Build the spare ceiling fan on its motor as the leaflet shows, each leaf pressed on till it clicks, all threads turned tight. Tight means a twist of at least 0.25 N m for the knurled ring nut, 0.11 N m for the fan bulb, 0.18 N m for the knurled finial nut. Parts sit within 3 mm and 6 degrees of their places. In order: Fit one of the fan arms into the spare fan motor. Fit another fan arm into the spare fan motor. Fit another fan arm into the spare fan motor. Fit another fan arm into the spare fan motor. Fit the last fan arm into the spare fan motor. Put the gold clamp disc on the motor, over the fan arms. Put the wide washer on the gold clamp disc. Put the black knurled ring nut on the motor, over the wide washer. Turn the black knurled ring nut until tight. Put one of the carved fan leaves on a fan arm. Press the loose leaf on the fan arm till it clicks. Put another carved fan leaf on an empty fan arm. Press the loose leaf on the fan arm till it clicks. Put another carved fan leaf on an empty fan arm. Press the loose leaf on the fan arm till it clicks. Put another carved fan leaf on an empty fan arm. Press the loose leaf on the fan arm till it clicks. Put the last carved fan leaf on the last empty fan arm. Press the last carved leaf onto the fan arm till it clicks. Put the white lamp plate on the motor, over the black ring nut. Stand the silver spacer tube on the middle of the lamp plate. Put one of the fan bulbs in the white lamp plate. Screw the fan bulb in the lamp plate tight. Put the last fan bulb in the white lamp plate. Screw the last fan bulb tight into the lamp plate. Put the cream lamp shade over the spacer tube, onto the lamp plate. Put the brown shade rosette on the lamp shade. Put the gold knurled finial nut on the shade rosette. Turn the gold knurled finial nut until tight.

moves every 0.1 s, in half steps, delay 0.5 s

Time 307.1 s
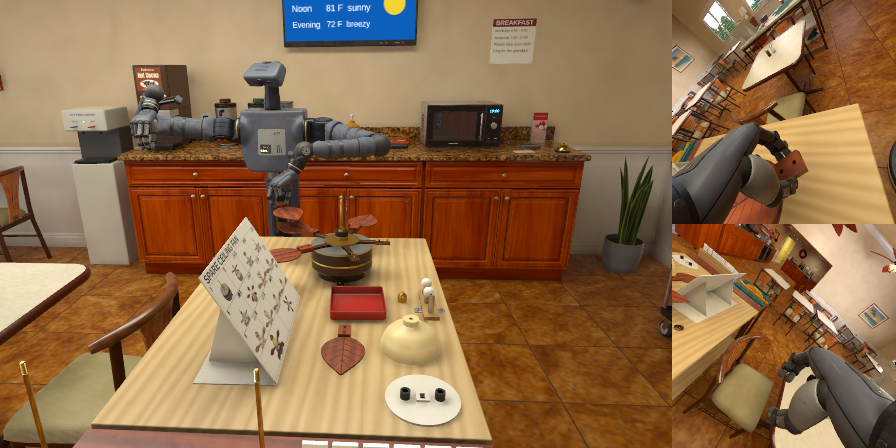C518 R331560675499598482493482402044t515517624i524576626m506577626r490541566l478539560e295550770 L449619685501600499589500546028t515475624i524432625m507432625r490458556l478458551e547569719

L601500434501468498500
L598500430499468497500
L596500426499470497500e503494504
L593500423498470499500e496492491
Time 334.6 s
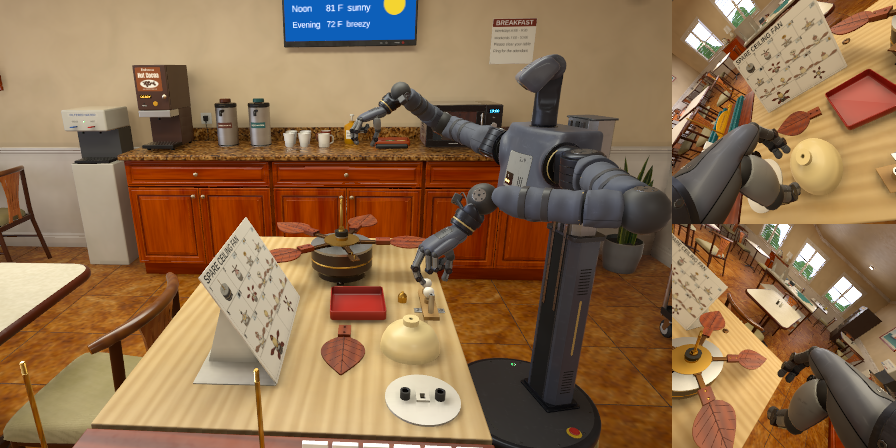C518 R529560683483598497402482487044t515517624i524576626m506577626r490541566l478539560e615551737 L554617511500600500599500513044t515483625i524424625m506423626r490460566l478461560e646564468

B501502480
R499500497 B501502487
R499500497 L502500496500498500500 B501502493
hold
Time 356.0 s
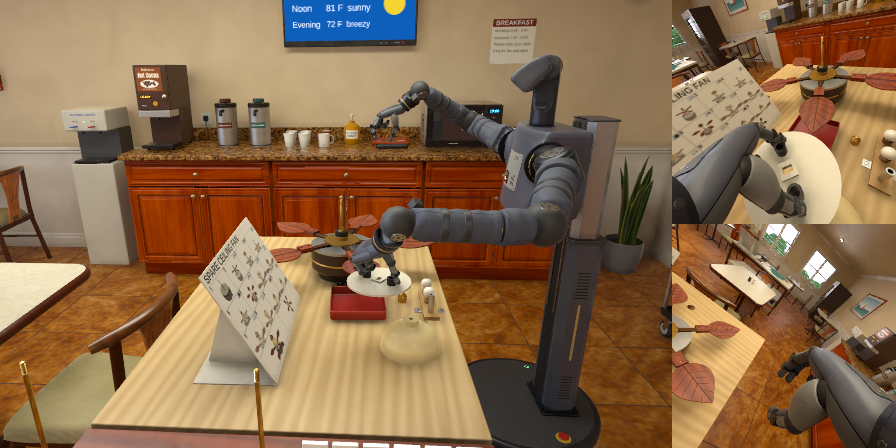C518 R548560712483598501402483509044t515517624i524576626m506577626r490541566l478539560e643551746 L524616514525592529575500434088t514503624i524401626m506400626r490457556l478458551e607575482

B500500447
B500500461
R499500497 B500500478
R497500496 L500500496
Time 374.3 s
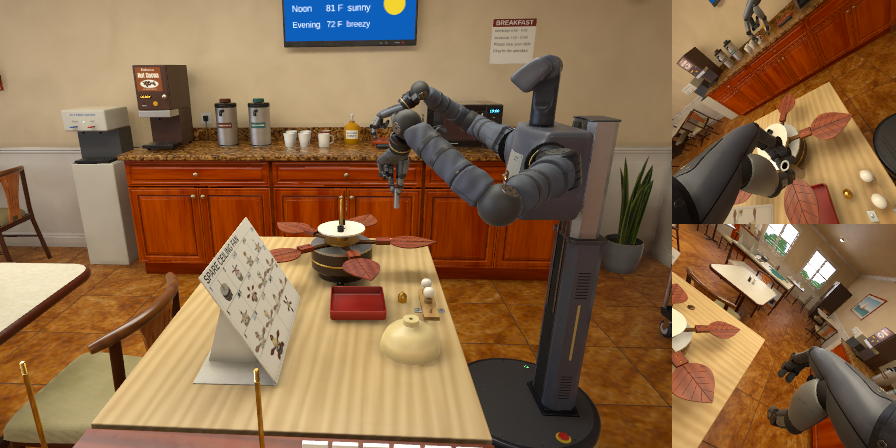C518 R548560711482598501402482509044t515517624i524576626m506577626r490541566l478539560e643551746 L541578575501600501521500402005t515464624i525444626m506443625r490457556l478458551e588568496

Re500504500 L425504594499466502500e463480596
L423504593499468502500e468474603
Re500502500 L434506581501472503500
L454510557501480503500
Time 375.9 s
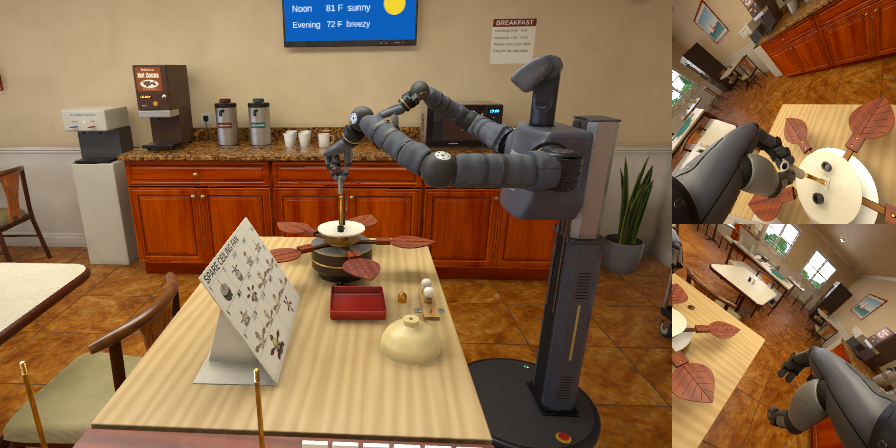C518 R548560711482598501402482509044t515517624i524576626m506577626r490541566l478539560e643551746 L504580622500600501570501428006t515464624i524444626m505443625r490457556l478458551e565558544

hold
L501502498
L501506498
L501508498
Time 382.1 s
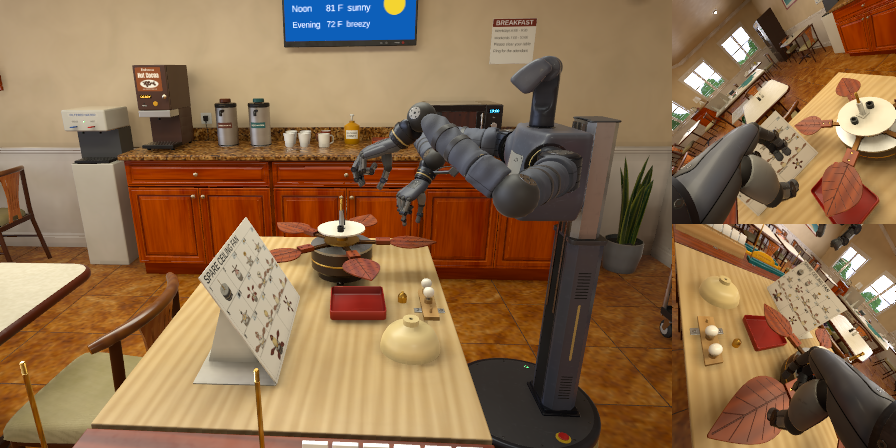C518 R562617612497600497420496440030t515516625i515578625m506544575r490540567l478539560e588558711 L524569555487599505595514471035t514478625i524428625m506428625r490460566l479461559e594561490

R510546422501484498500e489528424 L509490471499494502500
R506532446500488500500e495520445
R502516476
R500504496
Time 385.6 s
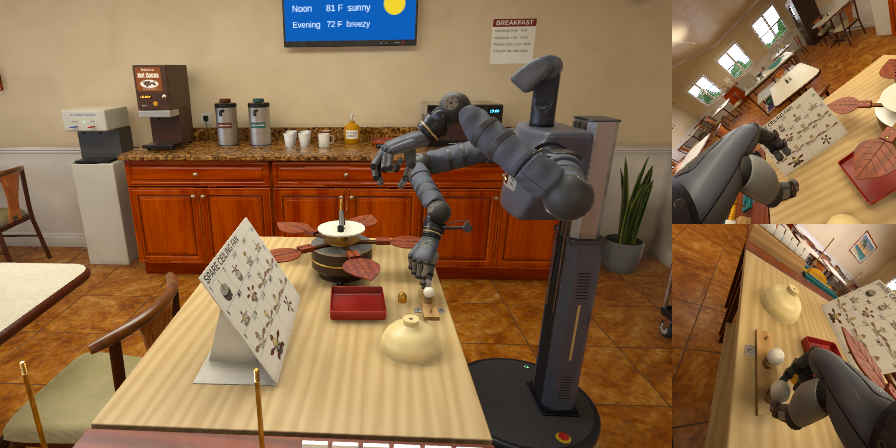C518 R567652574500600500441500419015t515526624i516568626m506544571r490540563l479539556e577582672 L532561527482598502598518491035t514478625i524428625m506428625r490460566l479461559e616559477

R500408500m500500497l500501498e490440506
R502390501e491426509
R500380500m500501498r500501499l500501499
R500378500501500498500
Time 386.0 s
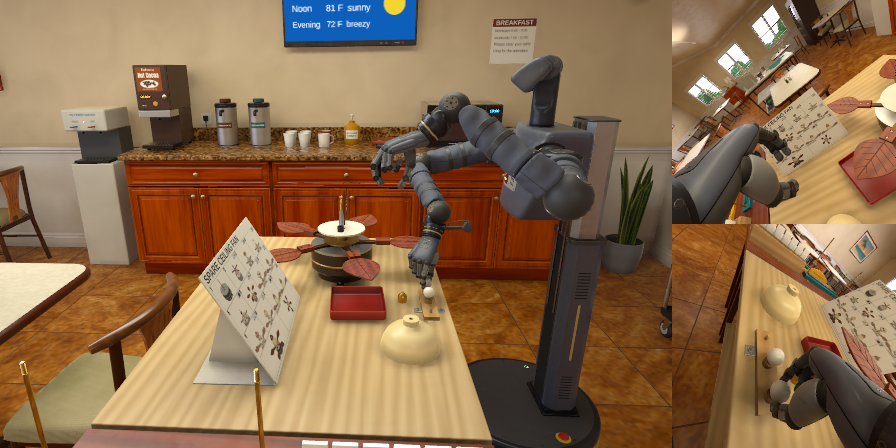C518 R567651574500600500441500419015t515526624i516567626m506544567r490540559l479539554e577581672 L532561527482598502598518491035t514478625i524428625m506428625r490460566l479461559e616559477

R500378500
R502380501r499502499l500501500e505426507
R500380504500504500500e509426505
R498384512500508500500e512432511
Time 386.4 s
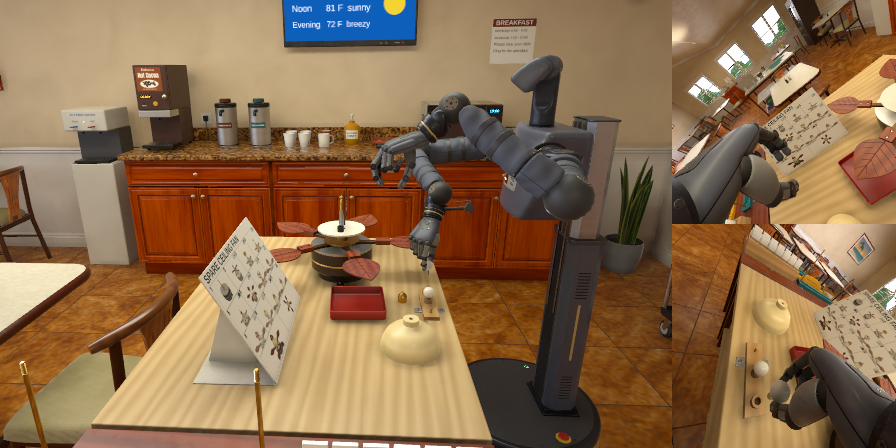C518 R567633574500600500441500419015t515526624i516567626m506544564r490541557l478540552e575569673 L532561527482598502598518491035t514478625i524428625m506428625r490460566l479461559e615559477

R494400540500512500500e516444534
R490422570500518500500e521456559
R484456598501520498500e526478584
R482486615501520498500e530498600
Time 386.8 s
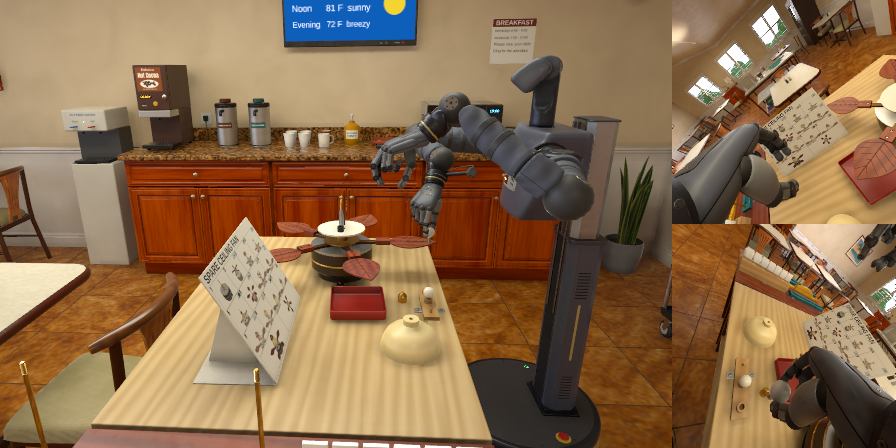C518 R567607574500600500441500419015t515526624i516567626m506545562r490542556l478541551e575553674 L532561527482598502598518491035t514478625i524428625m506428625r490460566l479461559e615559477

R479500620500522500500e538506604
R476502617500522500500e544510600
R461500611501522498500e544514587
R444500601501520498500e541516572
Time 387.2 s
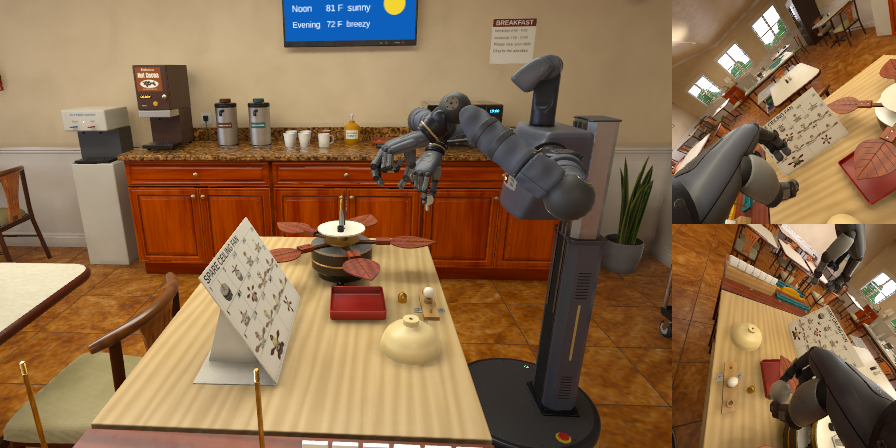C518 R566585582500600500434500425015t515526624i516567626m506545562r490543556l478542551e579540682 L532561526482598502598518491035t514478625i524428625m506428625r490460566l479461559e616559477

R423502586500520500500
R404502569502522501500
R391500546503522499500
R384500527502520501500e480500474
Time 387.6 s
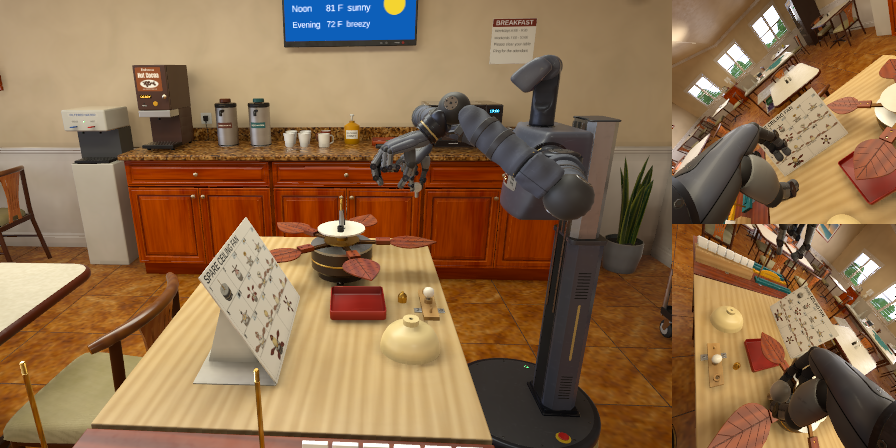C518 R562583607500600499423499437015t515526624i516567626m506545562r490543556l478542551e587541704 L532561527482598502598518491035t514478625i524428625m506428625r490460566l479461559e616559477

R381500511502520501500
R381500507500522500500
R383510503499522502500
R392526503501520503500
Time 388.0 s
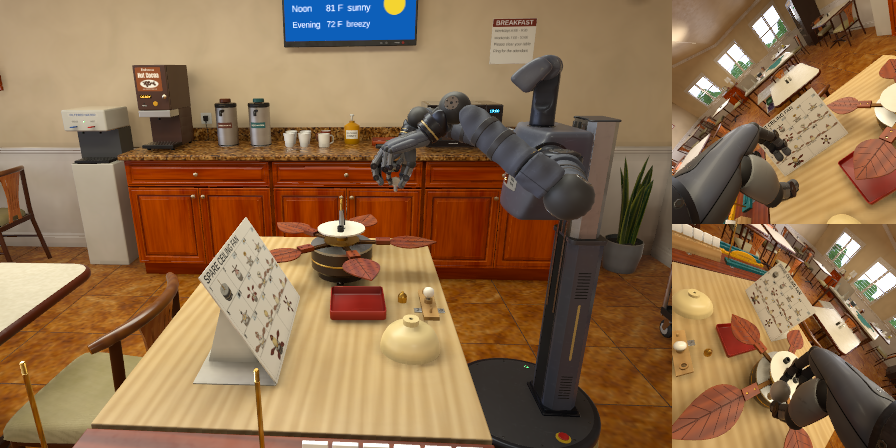C518 R546583626500600499414500450015t515526624i516567626m506545562r490543556l478542551e593545715 L532561527482598502598518491035t514478625i524428625m506428625r490460566l479461559e616559477

R429564501501514503500e476524460
R471596498
R494592499
R500568500
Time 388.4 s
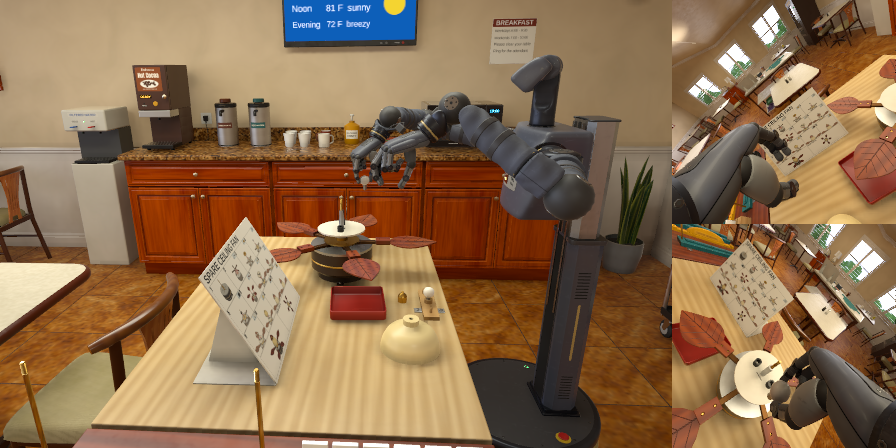C518 R520583630502600500407501464015t515526624i516567626m506545562r490543556l478542551e587546706 L532561527482598502598518491035t514478625i524428625m506428625r490460566l479461559e616559477

R500536500
R501512498
hold
hold
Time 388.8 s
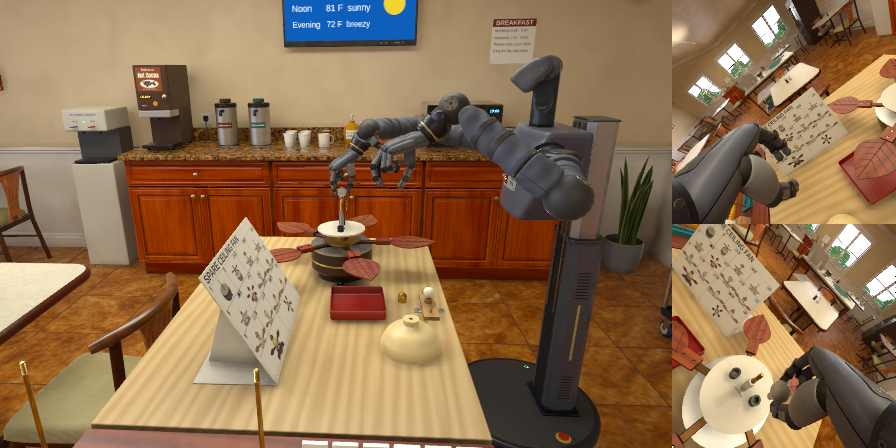C518 R504596631501600500404501474015t515526624i516567626m506545562r490543556l478542551e582551698 L532561526482598502598518491035t514478625i524428625m506428625r490460566l479461559e616559477

R504510502499502506500
R504518500497502510500
R505514498498500508500
R503504499
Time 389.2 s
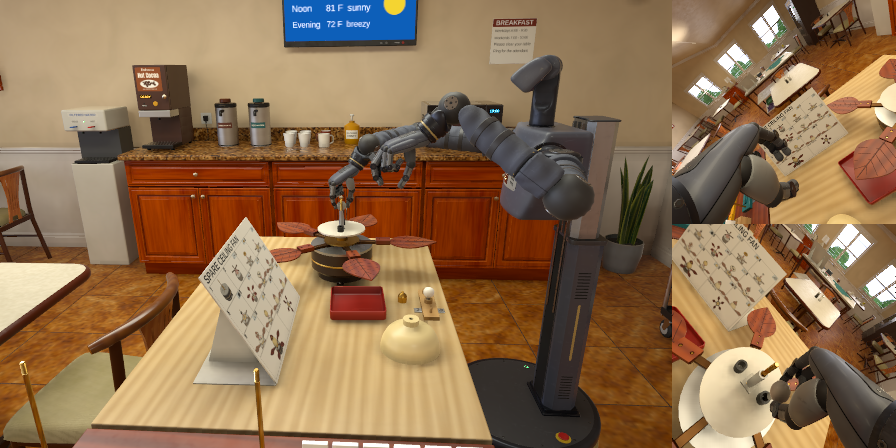C518 R504605631500600500404500474015t515526624i516567626m506545562r490543556l478542551e581556699 L532561527482598502598518491035t514478625i524428625m506428625r490460566l479461559e615559477

hold
hold
R500502500
R500506500
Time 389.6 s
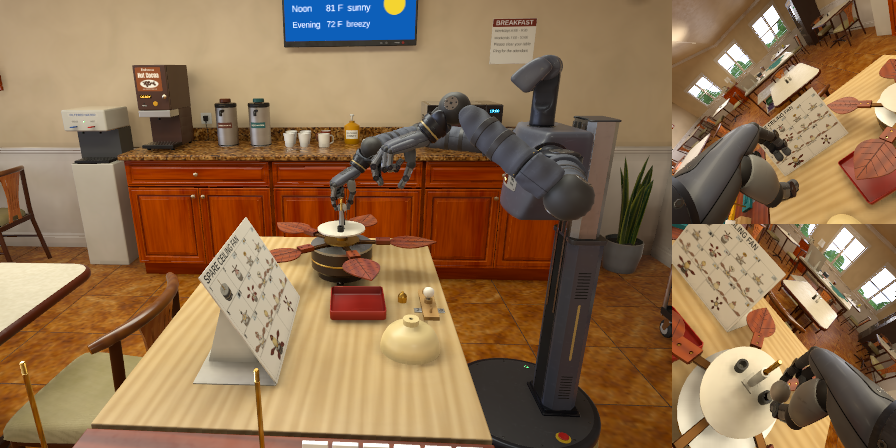C518 R505607631496600499403496474015t515526624i516567626m506545562r490543556l478542551e582558700 L532561527482598502598518491035t514478625i524428625m506428625r490460566l479461559e616559477

R500510500
R500512500501500498500
R500512500
R500512500
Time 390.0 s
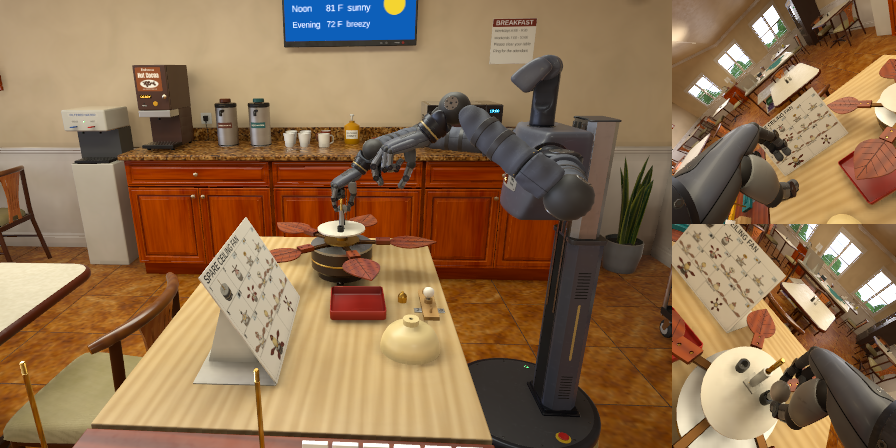C518 R505608631495600499404495474015t515526624i516567626m506545562r490543556l478542551e582558701 L532561527482598502598518491035t514478625i524428625m506428625r490460566l479461559e616559477

R500512500498498499500
R500508500
R500500500500500500500
R501498498
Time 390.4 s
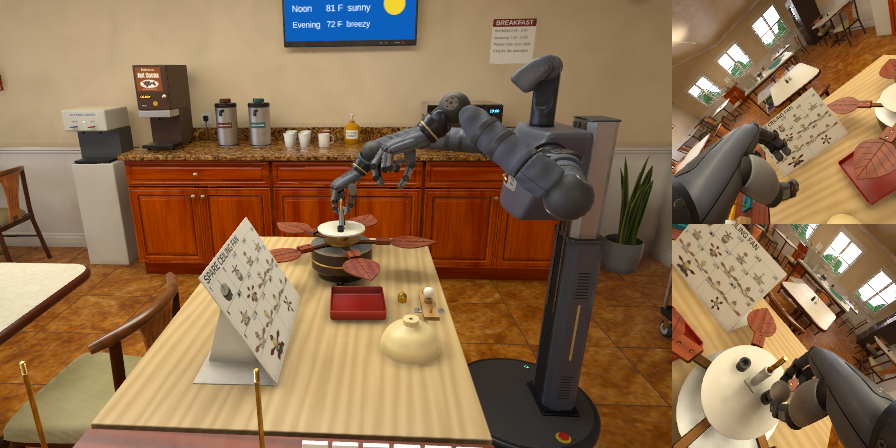C518 R505610631495600499404495474015t515526624i516567626m506545562r490543556l478542551e582559700 L532561527482598502598518491035t514478625i524428625m506428625r490460566l479461559e616559477

hold
hold
Rt502512497
hold
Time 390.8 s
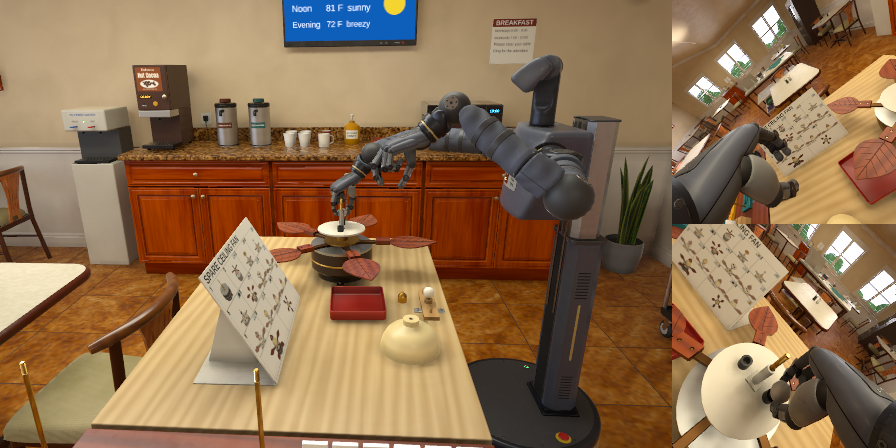C518 R505612631496600498404496474015t515526624i516567626m506545562r490543556l478542551e582560700 L532561527482598502598518491035t514478625i524428625m506428625r490460566l479461559e615559477

Rt501508498i501492498m500500501
Rt500499500i500501500m500500502r500499501l500500501
Rt499495500i500505500r500499502l500499502
Rt495496500i504504500m500500502r500499503
Rt489500500i511500500m500500502l501499502
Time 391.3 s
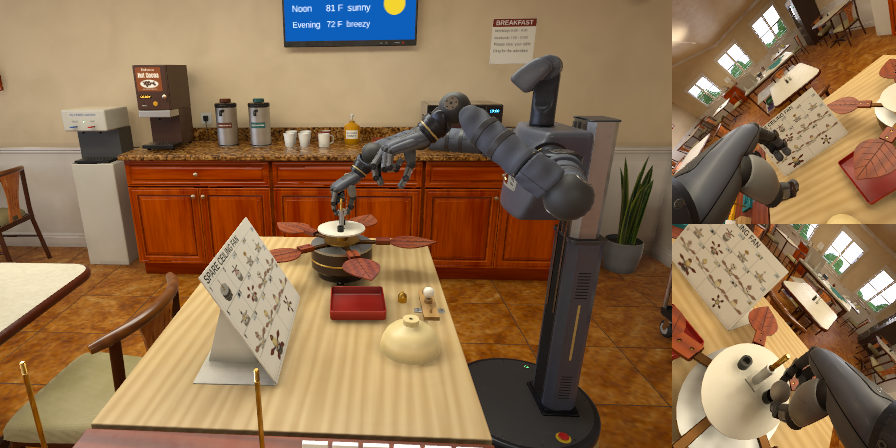C518 R505611631496600499404495474016t515526624i516567626m506545563r490543556l478542551e582560700 L532561527482598502598518491035t514478625i524428625m506428625r490460566l479461559e616559477

Rt484506500i515494500m500500502r500500502
Rt486509500i514492500m500500502l501500502
Rt493509500i506492500r500500501
Rt503510500i499491499m500500502r500500501
Rt508511500i494489498
Rt509507500i494492498
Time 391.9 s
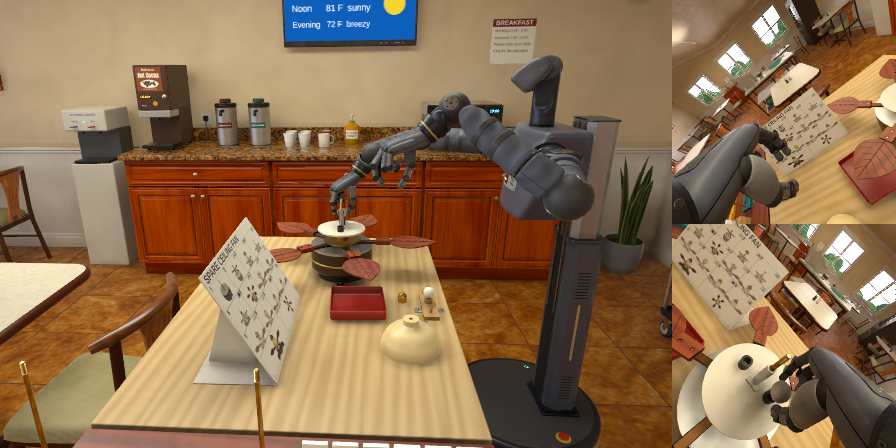C518 R505611631496600499404496474021t510522624i521571626m506545565r490542559l478541553e582560700 L532561527482598502598518491035t514478625i524428625m506428625r490460566l479461559e616559477

Rt508505500
Rt509504499i494494497r500500501l500500501
Rt510505499i494495498
Rt511505498i493495497
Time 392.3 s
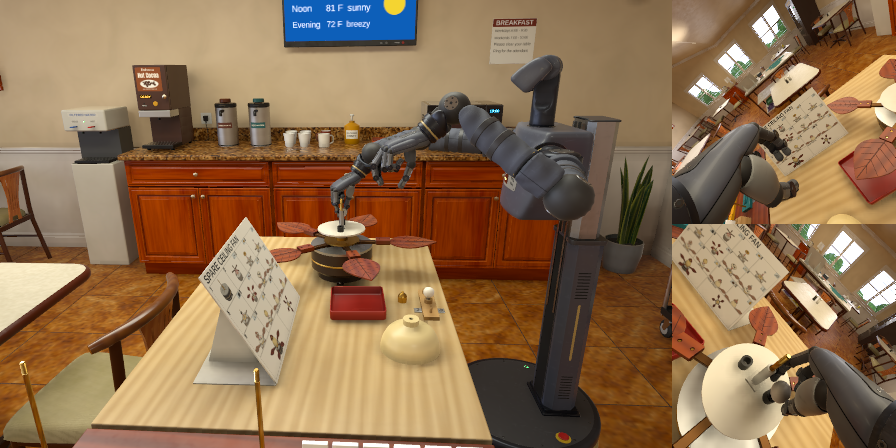C518 R505611631496600499404496474006t498532625i533561626m506545568r490542560l478541555e582560700 L532561527482598502598518491035t514478625i524428625m506428625r490460566l479461559e616559477

Rt512507498i492494497
Rt512508497i492493497
Rt511509498i492492498
Rt510510498m500500501
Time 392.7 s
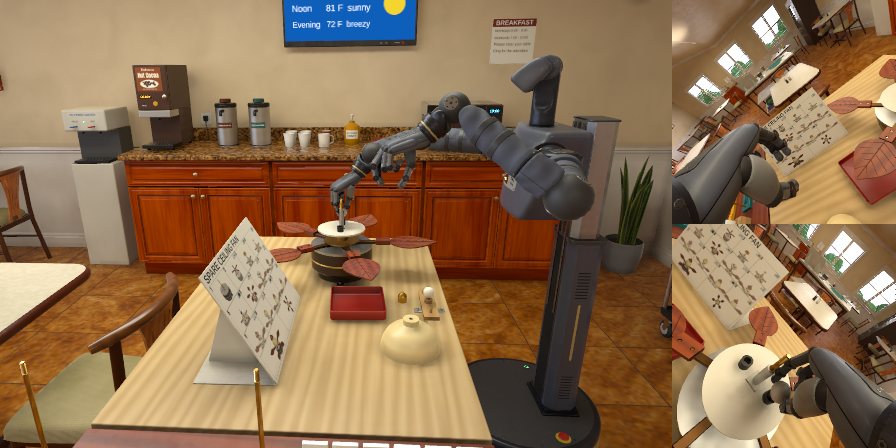C518 R505611631496600499404496474007t501531625i530561626m506545568r490542561l478541555e582560700 L532561527482598502598518491035t514478625i524428625m506428625r490460566l479461559e616559477

Rt505501500i496501500
Rt503498500i499503500
Rt501496500i499505500
Rt498497500i501503500
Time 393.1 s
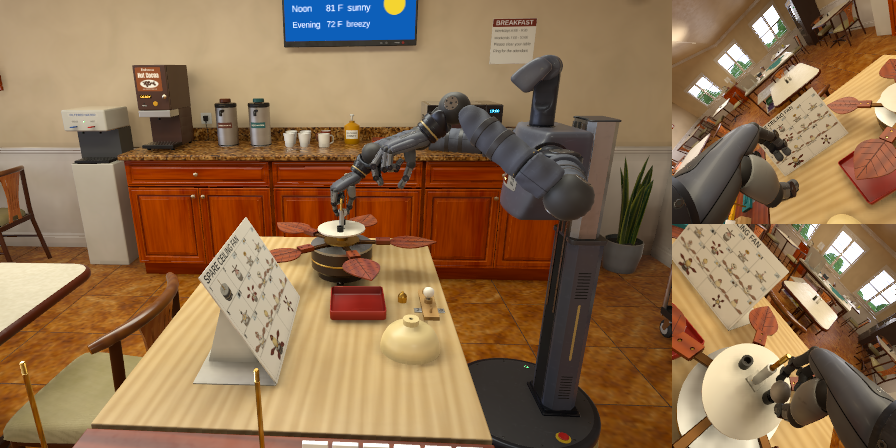C518 R505612631496600499404496474014t509526625i521566626m506545568r490542562l478541556e582560700 L532561527482598502598518491035t514478625i524428625m506428625r490460566l479461559e616559477

Rt491500500i508501500
Rt484504500i515496500
R500502500t483508499i517492499
Rt489509499i510491499
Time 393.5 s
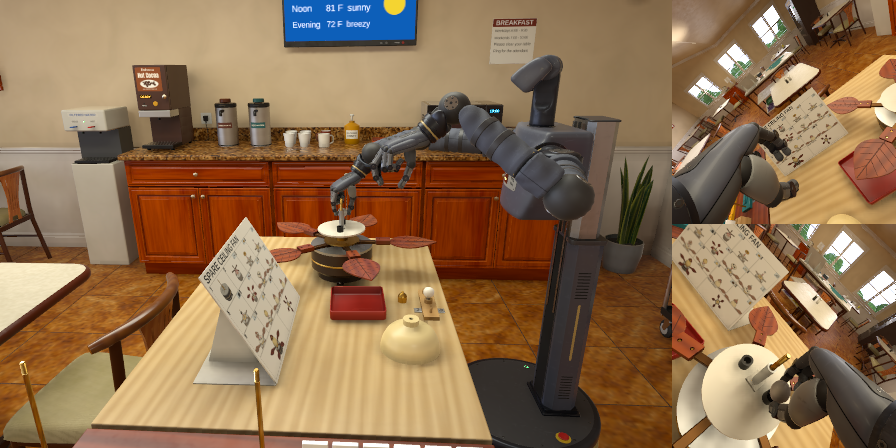C518 R505611631496600499404496474018t516524625i515569626m506545569r490542562l478541556e582560700 L532561527482598502598518491035t514478625i524428625m506428625r490460566l479461559e615559477

Rt498510499i501491499
Rt506510500i495491499
Rt509510499i494490498
Rt509506500i495493498
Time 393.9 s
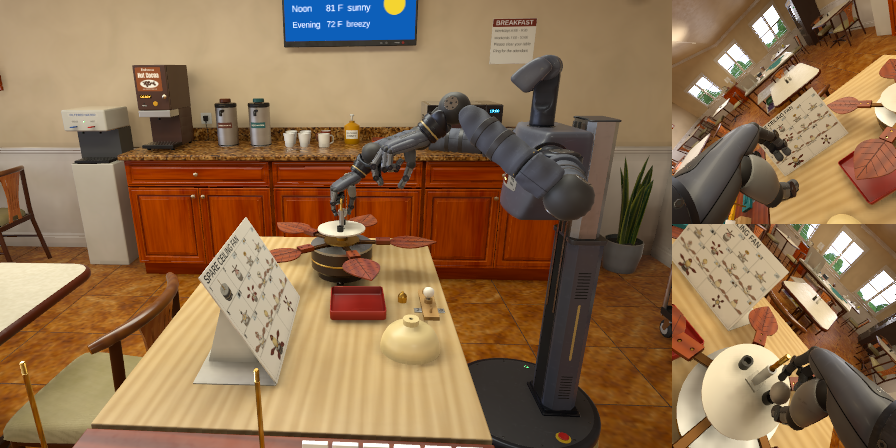C518 R505611631496600499404496474020t507522625i524571626m506545569r490542562l478541556e582560700 L532561527482598502598518491035t514478625i524428625m506428625r490460566l479461559e616559477

Rt510505500i495494498
Rt510505500i494495498
Rt511505499i493495498
Rt512506498i492495497
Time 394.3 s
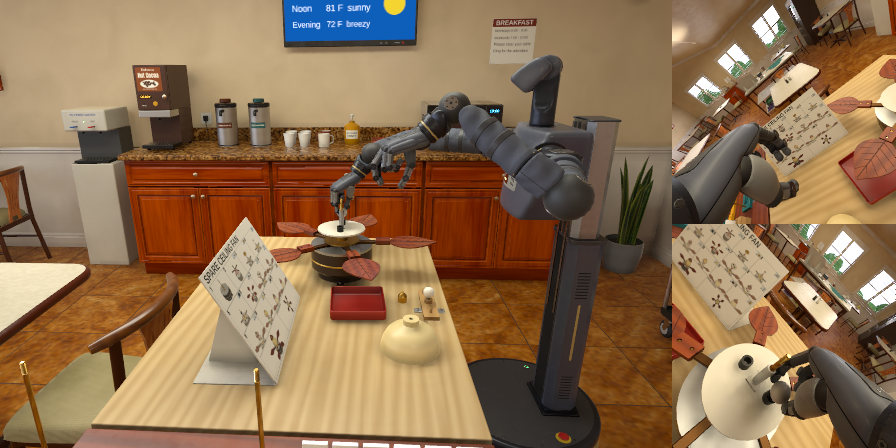C518 R505612631496600499404496474005t498533624i532560625m506545569r490542562l478541556e582560700 L532561527482598502598518491035t514478625i524428625m506428625r490460566l479461559e616559477

Rt513507498i492494497
Rt513509498i493493498
Rt512510498i494492498
hold
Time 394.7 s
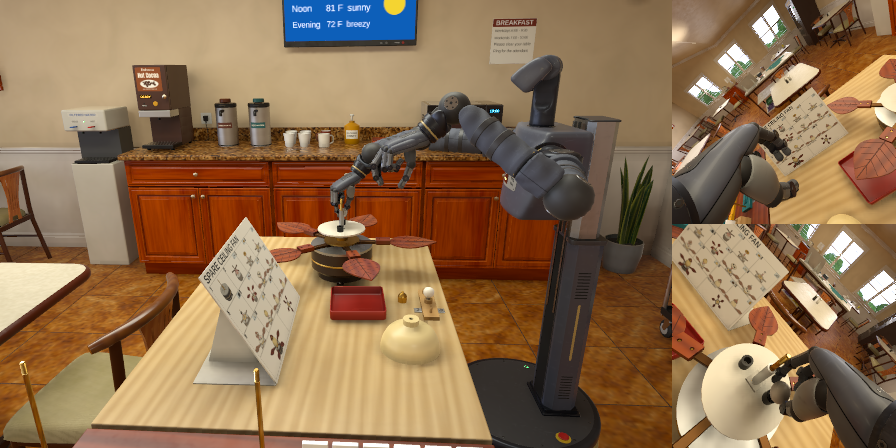C518 R505612631496600499404496474008t501531625i529561626m506545569r490542562l478541556e582560700 L532561527482598502598518491035t514478625i524428625m506428625r490460566l479461559e616559477

Rt504500500i497502500
Rt503497499i499505500
Rt501496499
Rt495498500i505503500
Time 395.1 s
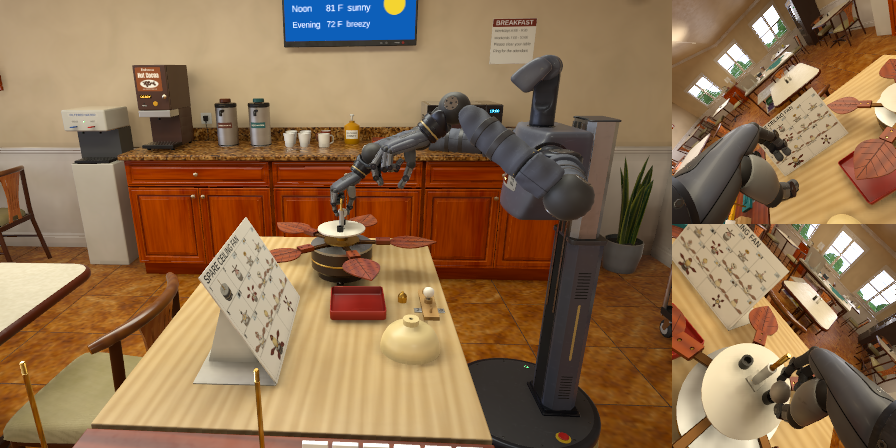C518 R505612631496600499404496474015t510525625i520566626m506545569r490542562l478541556e582560700 L532561527482598502598518491035t514478625i524428625m506428625r490460566l479461559e615559477

Rt487502500i513498500
Rt483507500i517494500
Rt485509500i513492500
Rt494509500i505491499
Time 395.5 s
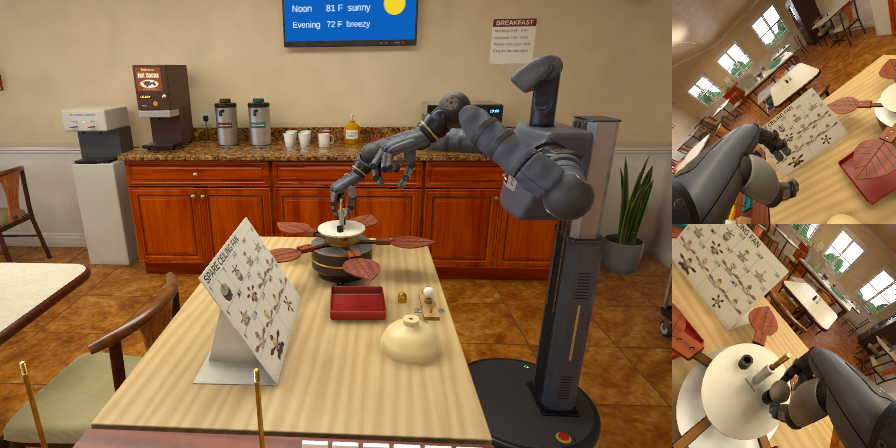C518 R505612631496600499404496474019t516523625i515569626m506545569r490542562l478541556e582560700 L532561527482598502598518491035t514478625i524428625m506428625r490460566l479461559e615559477

Rt503510500i497490499
Rt509511500i494489498
Rt510507500i495493498
Ri495494498
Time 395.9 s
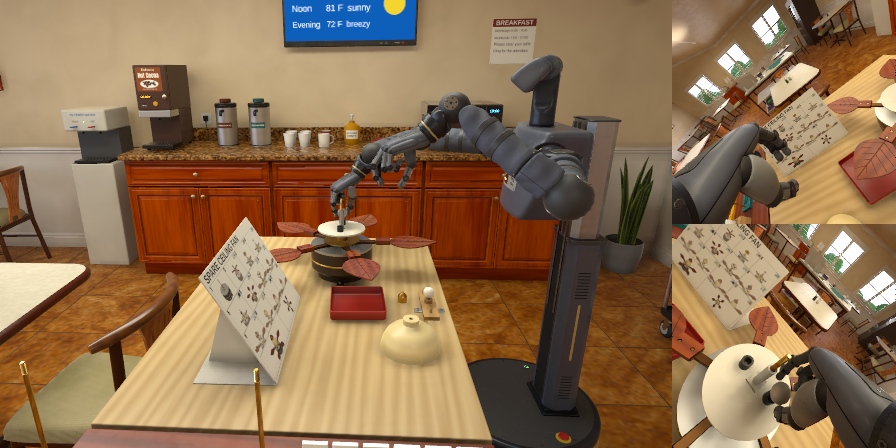C518 R505612631496600499404496474018t504524625i528569626m506545569r490542562l478541556e582560700 L532561527482598502598518491035t514478625i524428625m506428625r490460566l479461559e616559477

Rt510505499i494494497
Rt511505499i493495498
Rt512506498i492495497
Rt513507498i492494497
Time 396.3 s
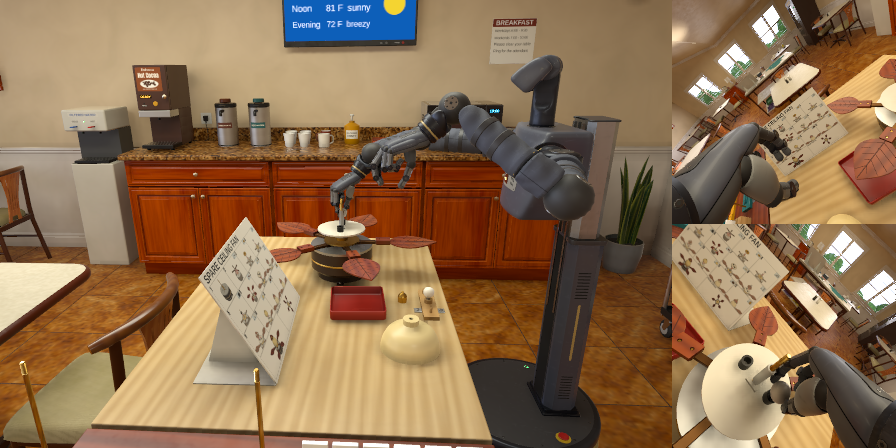C518 R505612631496600499404496474005t498533625i531560626m506545569r490542562l478541556e582560700 L532561527482598502598518491035t514478625i524428625m506428625r490460566l479461559e616559477

Rt513508498i493493498
Rt512510498i494492498
Ri495491498
Rt505500500i496501500
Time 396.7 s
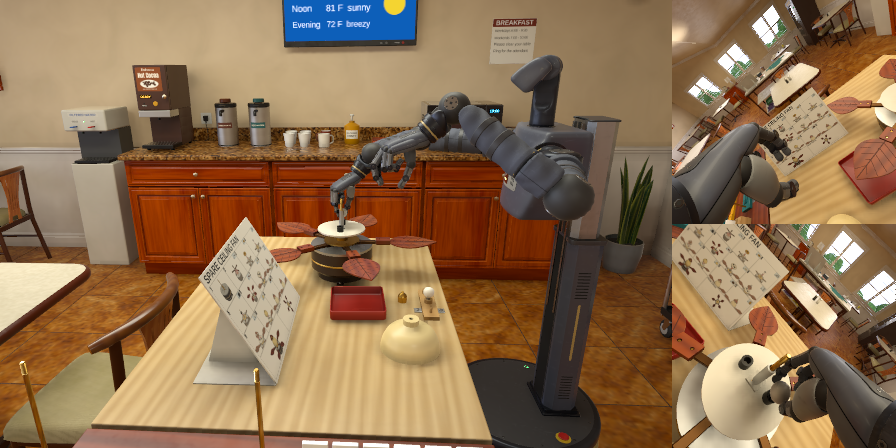C518 R505612631496600499404496474009t502530625i528562626m506545569r490542562l478541556e582560700 L532561527482598502598518491035t514478625i524428625m506428625r490460566l479461559e616559477

Rt503498499i498503500
Rt502496499i499505499
Rt498498499i503504499
Rt490500500i510501500
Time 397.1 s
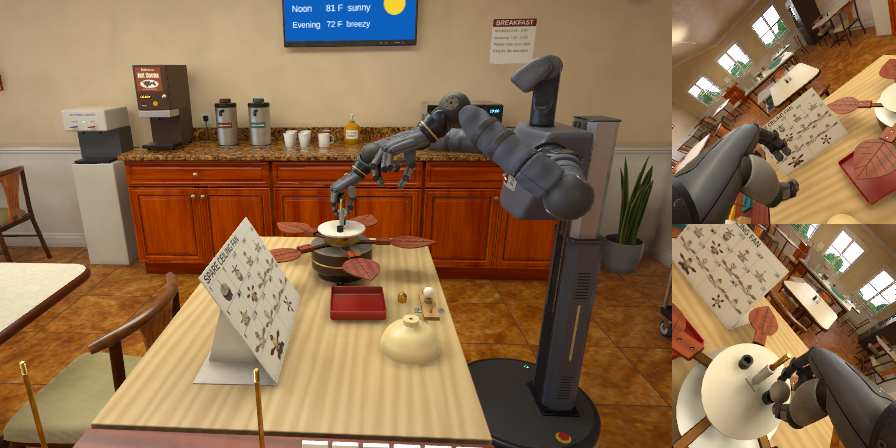C518 R505612631496600499404496474015t512525625i518567626m506545569r490542562l478541556e582560700 L532561527482598502598518491035t514478625i524428625m506428625r490460566l479461559e615559477

Rt483505500i515495500
Rt483509500i515491500
Rt491509500i509491500
Rt500510500i500491499
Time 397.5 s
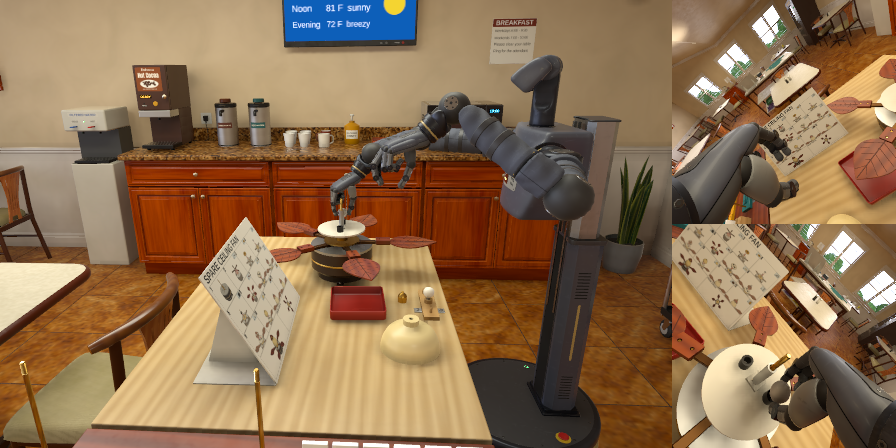C518 R505612631496600499404496474020t516522625i515570626m506545569r490542562l478541556e582560700 L532561527482598502598518491035t514478625i524428625m506428625r490460566l479461559e616559477

Rt507511499i495490498
Rt508510499i493490498
Rt509505500i495494499
Ri495494498
